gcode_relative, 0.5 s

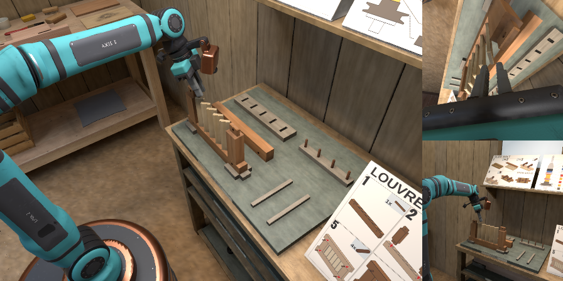R 603 67 220, 21 -26 -94, 75 66 -1, 15. Base. Camera 246 -649 771, 33 64 -70, 84 -54 -9

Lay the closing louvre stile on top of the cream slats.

G91 G1 X23.1 Y-10.8 Z-0.7 A0.5 B6.5 C30.8 S53.7
